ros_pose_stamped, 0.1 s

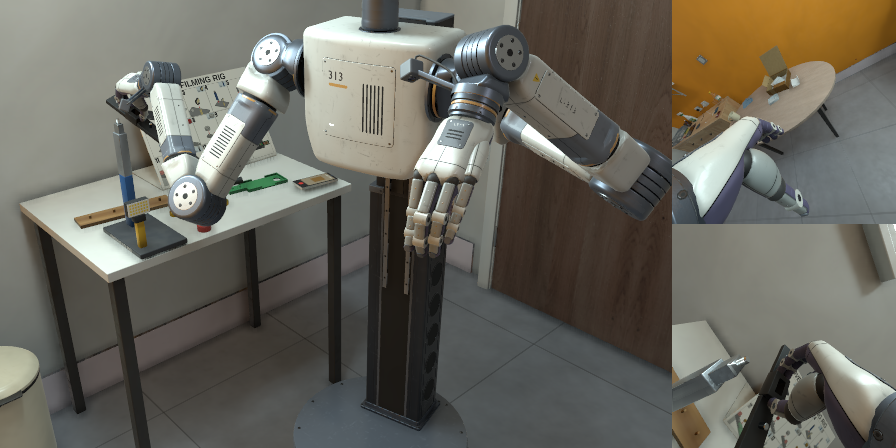R 72 -690 292, -40 -39 -83, 4 -91 41, 34, tips 16 19 125, 24 68 125, 7 68 126, -10 42 56, -22 42 51. L 520 347 433, 0 0 -100, -100 0 0, 96, tips 15 12 123, 21 -106 124, 4 -106 125, -13 -107 122, -28 -104 102. Base. Camera 1275 678 841, -76 -48 -45, -54 84 0
right_pose: {position: {x: 0.0717, y: -0.6904, z: 0.2917}, orientation: {x: 0.956, y: -0.026, z: -0.204, w: 0.209}}
right_gripper: {position: 0.0341}
right_thumb: {thumb_x: 0.0159, thumb_y: 0.0191, thumb_z: 0.1246}
right_index: {index_x: 0.0238, index_y: 0.0685, index_z: 0.1249}
right_middle: {middle_x: 0.0074, middle_y: 0.0679, middle_z: 0.1258}
right_ring: {ring_x: -0.0100, ring_y: 0.0421, ring_z: 0.0561}
right_little: {little_x: -0.0217, little_y: 0.0415, little_z: 0.0511}
left_pose: {position: {x: 0.5201, y: 0.3467, z: 0.4328}, orientation: {x: -0.707, y: 0.707, z: 0.000, w: 0.000}}
left_gripper: {position: 0.0960}
left_thumb: {thumb_x: 0.0151, thumb_y: 0.0120, thumb_z: 0.1231}
left_index: {index_x: 0.0211, index_y: -0.1057, index_z: 0.1242}
left_middle: {middle_x: 0.0040, middle_y: -0.1062, middle_z: 0.1253}
left_ring: {ring_x: -0.0125, ring_y: -0.1069, ring_z: 0.1215}
left_little: {little_x: -0.0281, little_y: -0.1044, little_z: 0.1022}
base: {forward: 0.0000, left: 0.0000, turn_left: 0.000}

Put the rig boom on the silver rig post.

right_pose: {position: {x: 0.1091, y: -0.6767, z: 0.3398}, orientation: {x: 0.979, y: -0.080, z: -0.154, w: 0.105}}
right_gripper: {position: 0.0194}
right_thumb: {thumb_x: 0.0159, thumb_y: 0.0502, thumb_z: 0.1156}
right_index: {index_x: 0.0225, index_y: 0.0598, index_z: 0.1225}
right_middle: {middle_x: 0.0056, middle_y: 0.0493, middle_z: 0.1182}
right_ring: {ring_x: -0.0102, ring_y: 0.0424, ring_z: 0.0558}
right_little: {little_x: -0.0210, little_y: 0.0407, little_z: 0.0518}
left_pose: {position: {x: 0.5196, y: 0.3472, z: 0.4329}, orientation: {x: -0.707, y: 0.707, z: 0.000, w: 0.000}}
base: {forward: 0.0001, left: 0.0001, turn_left: 0.000}
